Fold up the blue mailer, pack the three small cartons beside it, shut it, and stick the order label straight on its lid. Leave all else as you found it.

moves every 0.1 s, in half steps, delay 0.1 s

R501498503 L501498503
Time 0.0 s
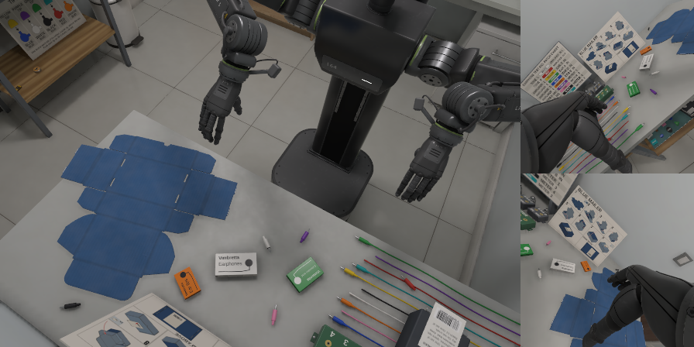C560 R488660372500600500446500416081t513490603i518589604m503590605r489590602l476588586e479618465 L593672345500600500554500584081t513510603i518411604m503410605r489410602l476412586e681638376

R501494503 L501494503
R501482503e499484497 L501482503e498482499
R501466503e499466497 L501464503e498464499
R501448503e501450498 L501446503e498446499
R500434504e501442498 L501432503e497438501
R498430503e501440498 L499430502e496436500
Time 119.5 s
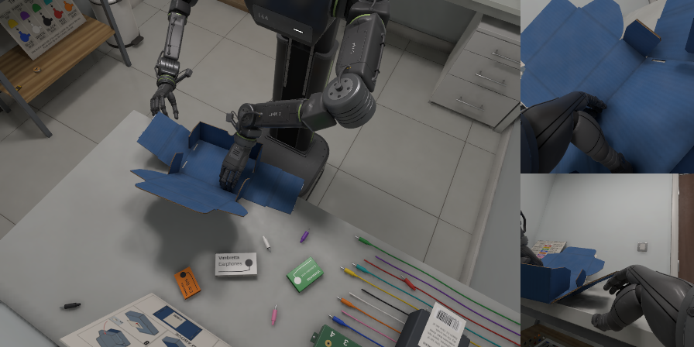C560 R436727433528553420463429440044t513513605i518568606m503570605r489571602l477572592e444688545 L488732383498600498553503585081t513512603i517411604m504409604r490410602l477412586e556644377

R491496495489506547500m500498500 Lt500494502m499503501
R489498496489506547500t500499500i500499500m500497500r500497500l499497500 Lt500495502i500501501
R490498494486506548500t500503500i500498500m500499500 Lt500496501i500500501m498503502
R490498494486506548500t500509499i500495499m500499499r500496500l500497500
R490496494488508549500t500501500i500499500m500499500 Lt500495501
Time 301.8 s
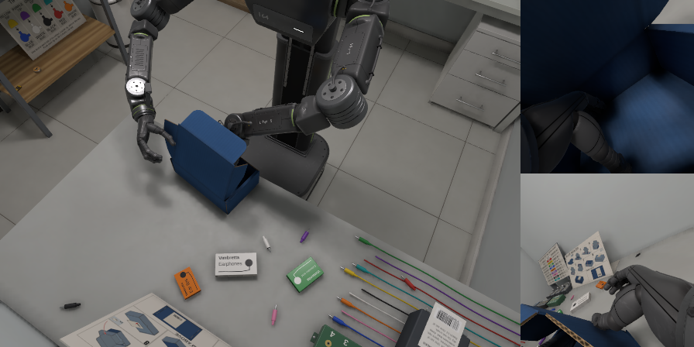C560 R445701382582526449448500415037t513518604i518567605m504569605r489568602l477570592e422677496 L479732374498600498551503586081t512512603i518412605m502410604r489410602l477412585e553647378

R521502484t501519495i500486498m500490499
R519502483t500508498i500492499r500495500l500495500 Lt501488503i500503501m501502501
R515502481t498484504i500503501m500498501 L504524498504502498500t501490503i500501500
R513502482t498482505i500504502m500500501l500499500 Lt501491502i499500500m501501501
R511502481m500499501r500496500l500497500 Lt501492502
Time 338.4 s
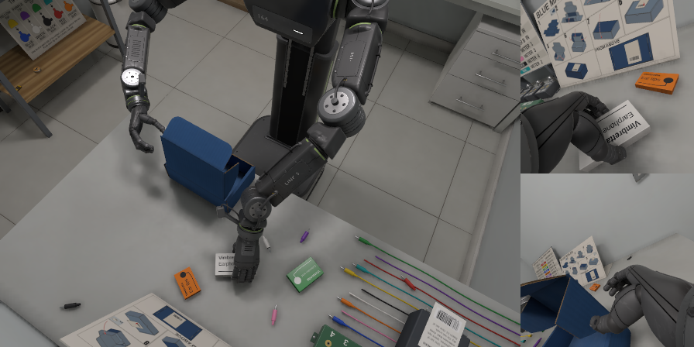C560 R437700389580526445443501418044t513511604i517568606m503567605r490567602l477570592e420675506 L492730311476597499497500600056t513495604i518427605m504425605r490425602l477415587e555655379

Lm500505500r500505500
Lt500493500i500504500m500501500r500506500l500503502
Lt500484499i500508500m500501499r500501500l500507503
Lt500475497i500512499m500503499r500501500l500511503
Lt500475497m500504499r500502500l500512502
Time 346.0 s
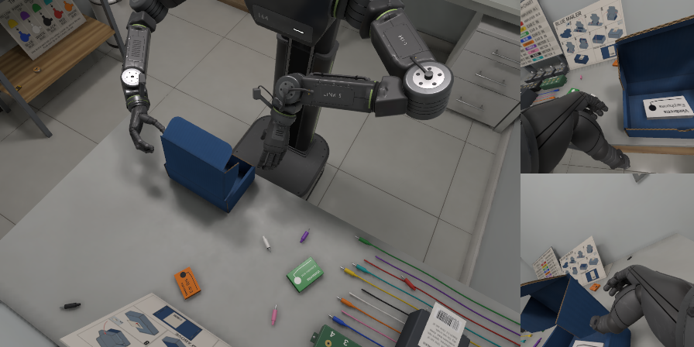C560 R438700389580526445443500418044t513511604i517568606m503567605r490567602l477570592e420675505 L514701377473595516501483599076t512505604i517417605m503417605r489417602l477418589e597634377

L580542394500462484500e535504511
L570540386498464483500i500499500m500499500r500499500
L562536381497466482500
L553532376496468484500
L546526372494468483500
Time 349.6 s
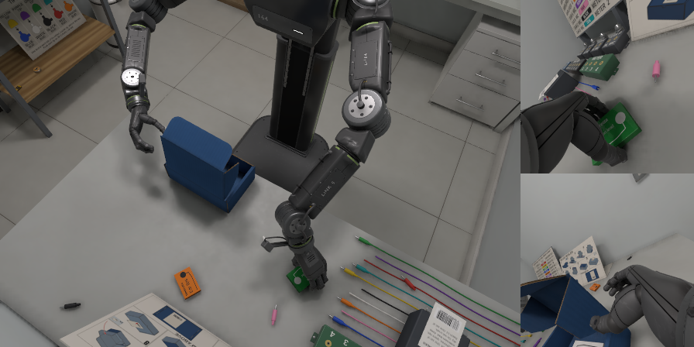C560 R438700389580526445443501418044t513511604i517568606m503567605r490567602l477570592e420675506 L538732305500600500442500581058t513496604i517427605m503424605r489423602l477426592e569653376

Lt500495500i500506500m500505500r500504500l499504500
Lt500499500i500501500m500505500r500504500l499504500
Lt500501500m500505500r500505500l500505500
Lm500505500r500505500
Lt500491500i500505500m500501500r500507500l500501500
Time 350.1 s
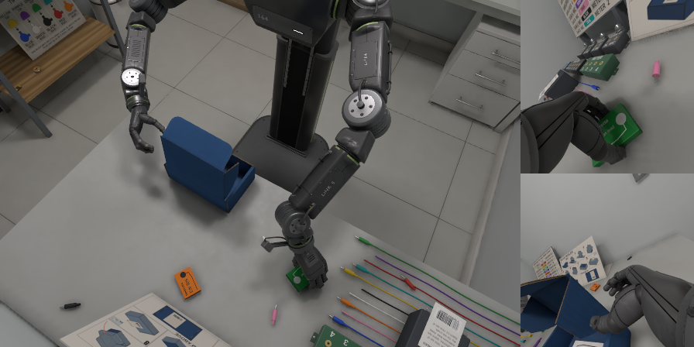C560 R438700389580526445443501418044t513511604i517568606m503567605r490567602l477570592e420675506 L538732305500600500442500581054t513496604i517429605m503430606r489429602l477434592e569653376

Lt501481499i500509500m500502499
Lt501475497i500512499m500503499
L502494504m500505499
L502472504t500477497i500513499m500506499r501503499l500501500
L501446503
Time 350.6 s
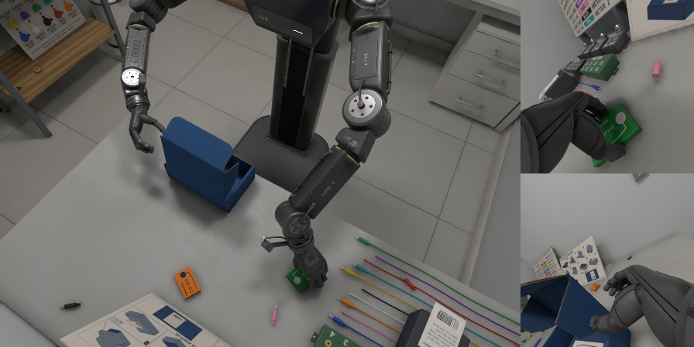C560 R437700389580526445443501418044t513511604i517568606m503567605r490567602l477570592e420675506 L538731305500600500442500581050t513492605i518430605m503430605r489431603l477433592e569652376

L501426503
L501420503m501506499
L502440504
hold
L502484501
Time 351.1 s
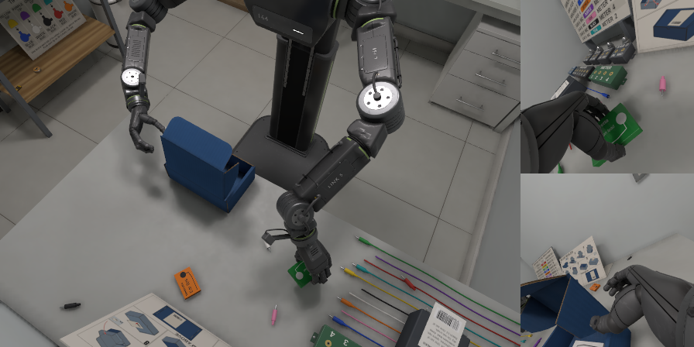C560 R438700389580526445443500418044t513511604i517568606m503567605r490567602l477570592e420675506 L538718305500600500442500581049t513492605i518431605m504430605r490430602l477434592e574645374

hold
hold
hold
L490492541501514505500
L480486583501528510500e573466501
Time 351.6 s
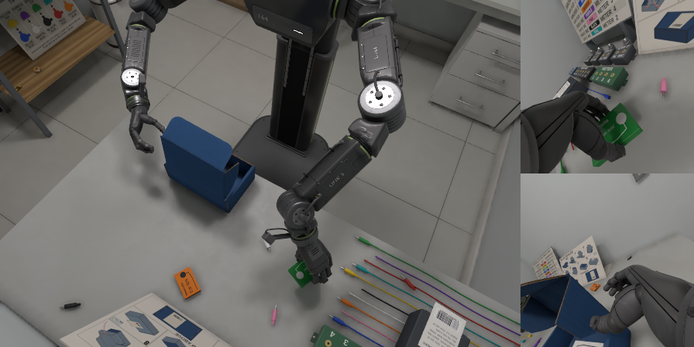C560 R437700389580526445443501418044t513511604i517568606m503567605r490567602l477570592e420675505 L537718306499600501443499582049t513492605i518431605m504430605r490430602l477434592e576644374

L472478618503540515500e595456504
L468472636503544515500e590458508
L464470643504544516500e580466509
L463470645504542514500e562474513
L458470645503540511500
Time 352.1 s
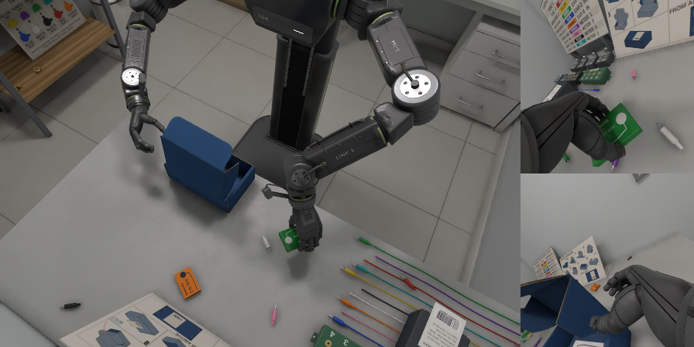C560 R438699389580526445443500418044t513511604i517568606m503567605r490567602l477570592e420675505 L531713330490600502468495595049t513492605i518431605m504430605r490430602l477434592e593636376

L455468643502540508500
L449468641503540506500
L444468638501540505500e494486499
L434472635501542503500e472486493
L425474630499542502500e449486489
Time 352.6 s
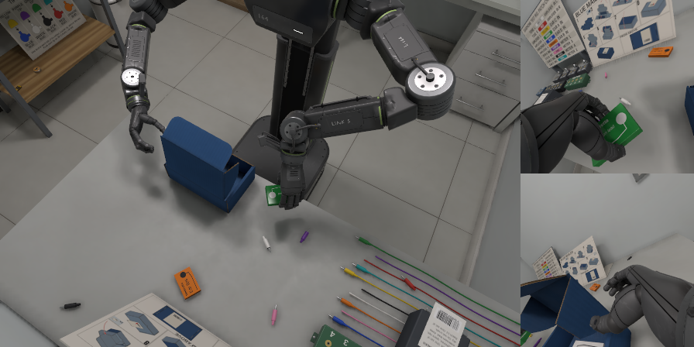C560 R438699389580526445443500418044t513511604i517568606m503567605r490567602l477570592e420675505 L520707357487599505495494600049t513492605i518431605m504430605r490430602l477434592e595633376

L411480622498544499500e416470486
L400484611497546498500e394470488
L386492594494548494500e375480493
L375500573493548492500e369488499
L364510549492548491500e364500507
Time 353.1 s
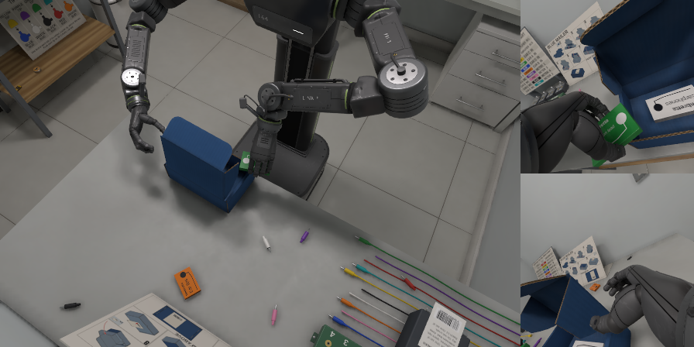C560 R437700389580526445443501418044t513511604i517568606m503567605r490567602l477570592e420675505 L500704378492600506526497597049t513492605i518431605m504430605r490430602l477434592e575629374

L359518525492546491500e369508515
L358526502492544491500
L366530485491538492500
L403524484493528496500
L447512488
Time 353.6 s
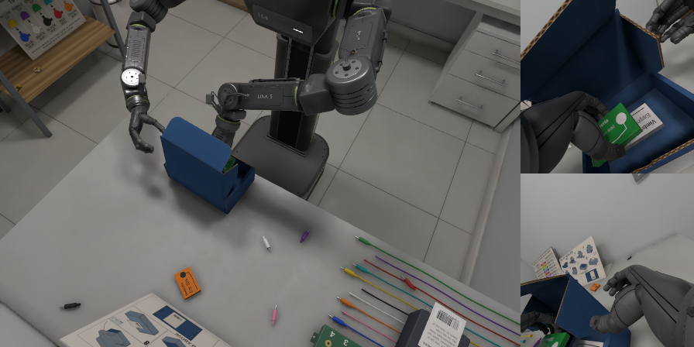C560 R437700389580526445443501418044t513511604i517568606m503567605r490567602l477570592e420675505 L473710379501600501551498586049t513492605i518431605m504430605r490430602l477434592e551632378

hold
hold
L501500498
R502498501
hold
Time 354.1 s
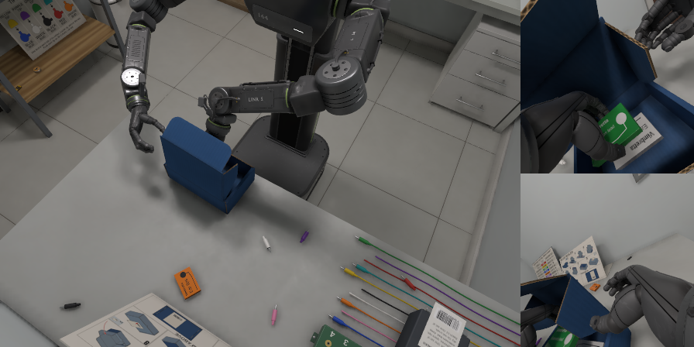C560 R437700389580526445443500418044t513511604i517568606m503567605r490567602l477570592e420675505 L471710378500600501554500584049t513492605i518431605m504430605r490430602l477434592e550633379

hold
hold
hold
L504498500
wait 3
L503524499498502499500
L502548497
L502566497
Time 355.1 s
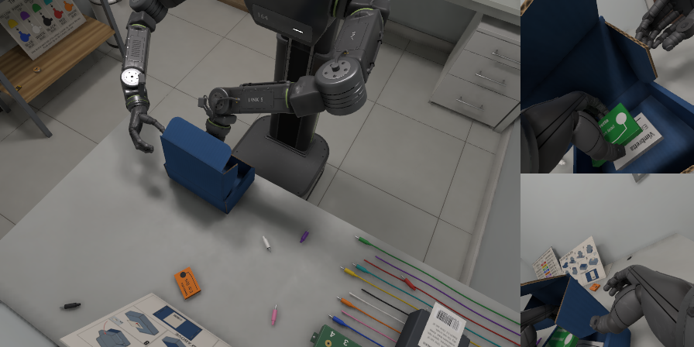C560 R437700389580526445443500418044t513511604i517568606m503567605r490567602l477570592e420675505 L471712378500600500554500584049t513492605i518431605m504430605r490430602l477434592e549635379

L503568499
L503560499
L503550502t500483498i500509499m500504500r500502500
L503532502t500494500i500503500m500501500r500501500
Lt500501500i500499500m500499500r500499500l500499500
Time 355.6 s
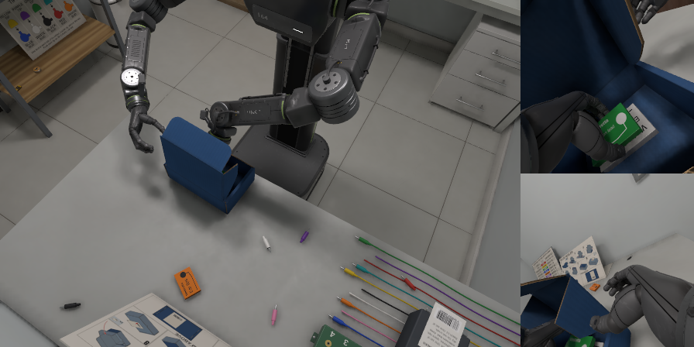C560 R437700389580526445443501418044t513511604i517568606m503567605r490567602l477570592e420675505 L471724377501600500555500584050t513493605i518430605m504430605r490430602l477434592e548643380

Lt500501500i500499500m500499500r500499500l500498500
Lt500501500i500498500m500498500r500498500l500497500
Lt500502500i500498500m500497500r500497500l500497500
Lt500505500i500494500m500494500r500494500l500494500
Lt500507500i500492500m500492500r500491500l500488498
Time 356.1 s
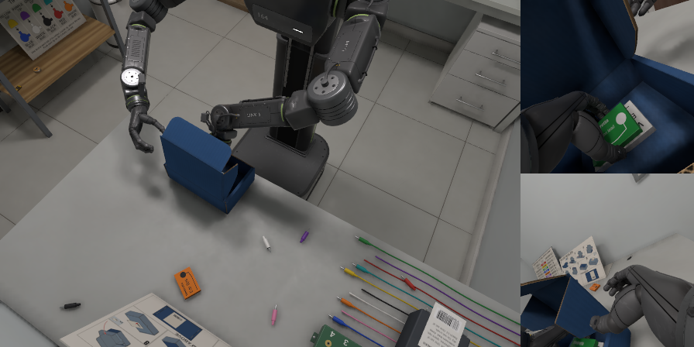C560 R437700389580526445443501418044t513511604i517568606m503567605r490567602l477570592e420675505 L471725377501600500555500584056t513496605i518428605m504427605r490427602l477431592e548644380

Lr500493500
Lt500503500
L502496501
L502482501
L502464501l500499500
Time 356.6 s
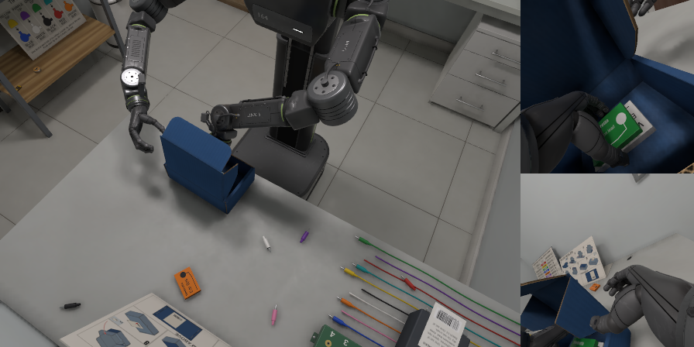C560 R437700389580526445443501418044t513511604i517568606m503567605r490567602l477570592e420675505 L471725377500600500555500584070t513502605i518420606m503420605r490420602l477420590e548644380

L502444501
L508428502500502500500e512450491
L530414515498516499500
L562408529498528499500
L594418540499536497500t500495501i499502500m500501500
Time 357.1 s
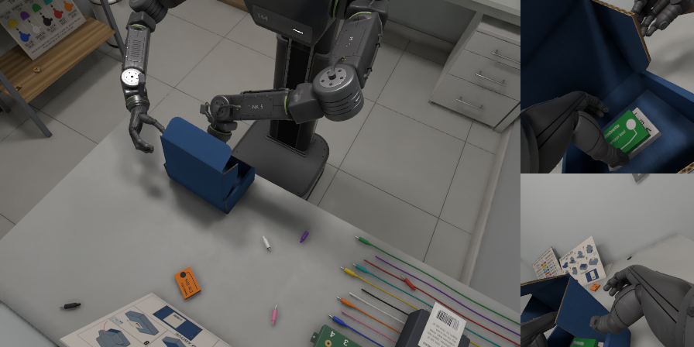C560 R437700389580526445443501418044t513511604i517568606m503567605r490567602l477570592e420675506 L472713378500600499558500581070t513502605i518420606m504420605r490419602l477420590e554634377

L617434544499536497500t500499500i499500500e618440480
L635454538499532497500t500496500i500502500e633454486
L640468525499526497500t500501499i500499500r500501500e642466494
L639476495501520498500e656476506
L628478463503516499500i500499500e663492517
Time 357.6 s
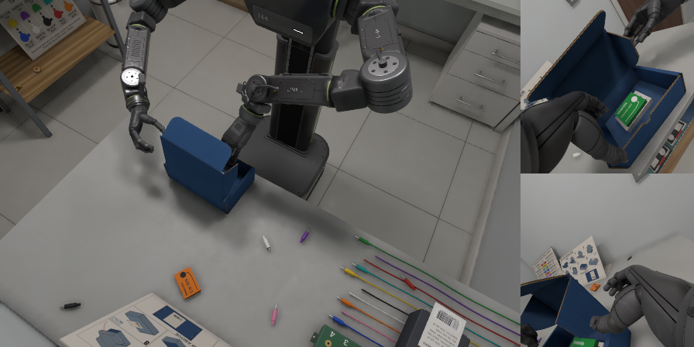C560 R437700389580526445443500418044t513511604i517568606m503567605r490567602l477570592e420675505 L496702385501600497574501567066t513499605i518421606m504421605r490420602l477420590e580625375

L603474425e649502526
L574468395503504499500
L542464374503500499500e571498520
L516460364502498501500e531496511
L496456362502496501500
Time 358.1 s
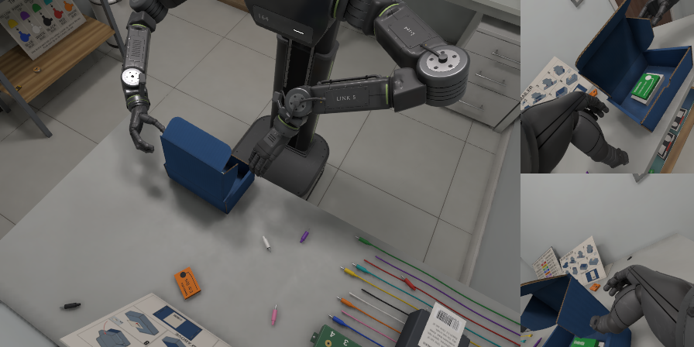C560 R438699389580526445443500418044t513511604i517568606m503567605r490567602l477570592e420675505 L512696367501600499578500563068t513500604i518420606m504421605r490420602l477420590e601624379

L486454367
L488464405
L492478445499498502500
hold
hold
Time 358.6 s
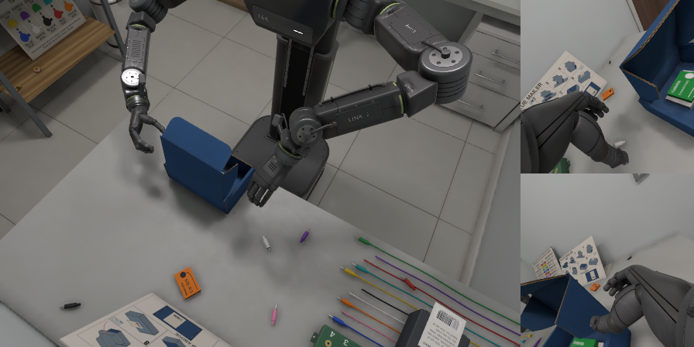C560 R437700389580526445443501418044t513511604i517568606m503567605r490567602l477570592e420675505 L510690347501600500576499564068t513500604i518420606m504421605r490420602l477420590e598623378

hold
hold
L501498503
hold
B504502496
B514508484
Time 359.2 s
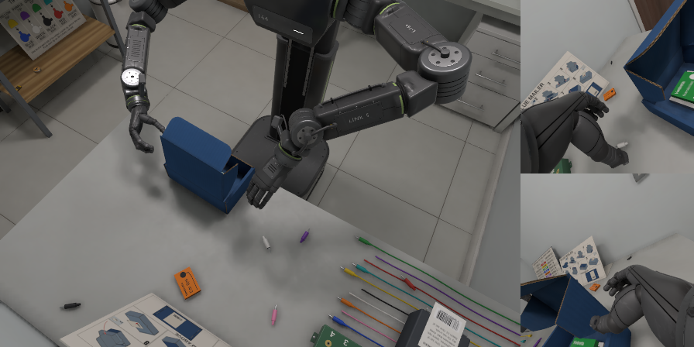C560 R437699389579526445443500418044t513511604i517568606m503567605r490567602l477570592e420675505 L510689346500600500577500564068t513500604i518420606m504421605r490420602l477420590e598623377

B527515469
B537520458
B541522455
B537520459
B527515469
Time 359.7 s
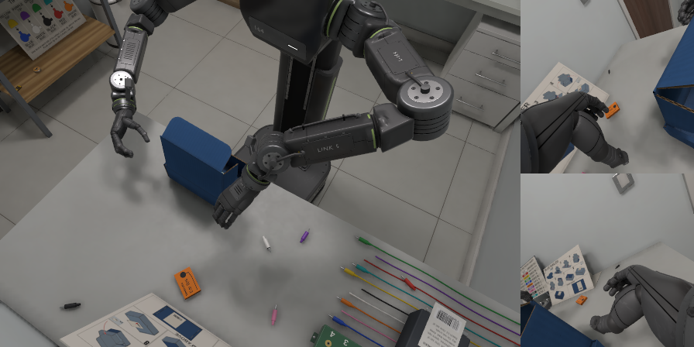C560 R421700382571526434432501427044t513511604i517568606m503567605r490567602l477570592e421675501 L487690330500600500585499553068t513500604i518420606m504421605r490420602l477420590e579623350

B513508484
hold
hold
hold
hold
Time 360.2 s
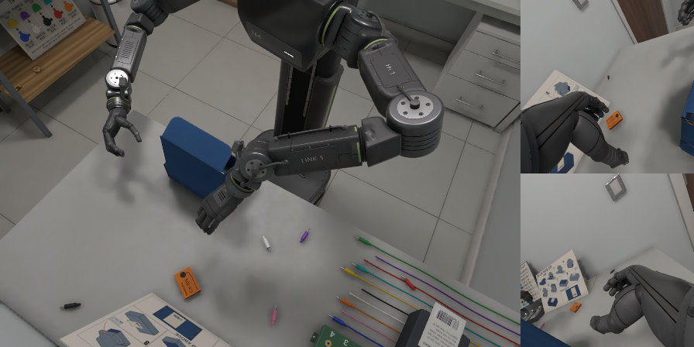C560 R419699384569526432430500429044t513511604i517568606m503567605r490567602l477570592e422675501 L483689330500600499586500550068t513500604i518420606m504421605r490420602l477420590e576623345

hold
hold
hold
hold
hold
